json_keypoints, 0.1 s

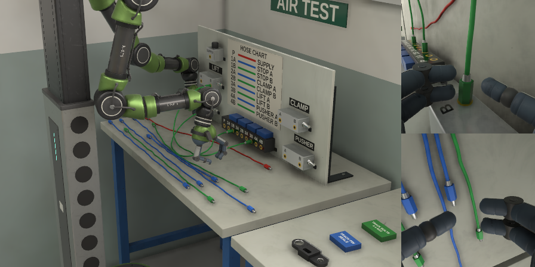R 314 -299 926, 33 -12 -94, 94 1 33, 24, tips 0 -21 129, 12 20 131, -12 20 131. L 555 256 908, -7 -81 -58, 4 57 -82, 25, tips 0 22 130, 12 -20 130, -12 -20 130. Base. Camera -659 -2025 1776, 44 83 -35, 88 -47 -1
{"right": {"points": [273.9, -285.0, 1038.0, 293.0, -299.4, 918.4, 334.1, -299.1, 932.9], "thumb": [0.0, -20.9, 129.0], "index": [11.5, 19.8, 130.8], "middle": [-11.5, 20.0, 130.6]}, "left": {"points": [563.2, 353.4, 977.0, 556.2, 268.6, 889.5, 554.3, 242.7, 926.2], "thumb": [0.0, 22.0, 129.8], "index": [11.5, -20.0, 130.3], "middle": [-11.5, -20.1, 130.1]}, "base": [0.0, 0.0, 0.000]}

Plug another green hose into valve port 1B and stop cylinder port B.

{"right": {"points": [273.5, -284.7, 1037.9, 292.7, -299.1, 918.3, 333.7, -298.7, 932.8], "thumb": [0.0, -21.1, 129.1], "index": [11.5, 19.9, 130.7], "middle": [-11.5, 20.7, 130.4]}, "left": {"points": [534.9, 371.0, 989.4, 528.3, 286.7, 901.6, 527.4, 261.0, 937.3], "thumb": [0.0, 21.3, 129.6], "index": [11.5, -20.3, 130.4], "middle": [-11.5, -20.2, 130.5]}}
